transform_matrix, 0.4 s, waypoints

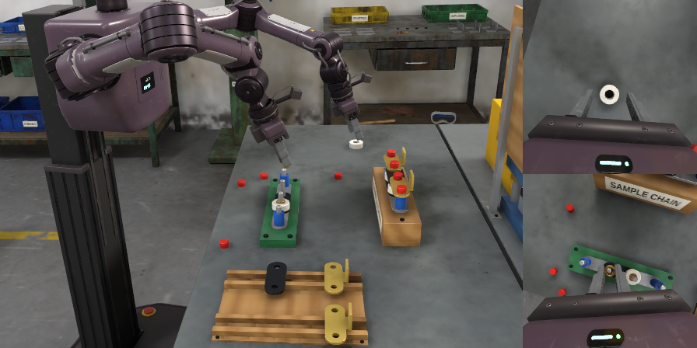R 464 -5 131, 30 18 -94, 52 -85 0, 18. L 586 429 50, 31 13 -94, 40 -92 0, 62. Base. Camera 769 -1267 684, -25 87 -41, 96 26 -4
right matrix: 0.799 0.522 0.301 0.464 0.490 -0.853 0.179 -0.005 0.350 0.004 -0.937 0.131; gripper: 0.018
left matrix: 0.859 0.403 0.315 0.586 0.380 -0.915 0.134 0.429 0.342 0.005 -0.940 0.050; gripper: 0.062
base: 0.000 0.000 0.000

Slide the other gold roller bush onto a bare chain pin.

right matrix: 0.798 0.528 0.290 0.454 0.495 -0.849 0.184 -0.005 0.343 -0.003 -0.939 0.104; gripper: 0.000
left matrix: 0.860 0.403 0.314 0.587 0.380 -0.915 0.134 0.429 0.341 0.004 -0.940 0.049
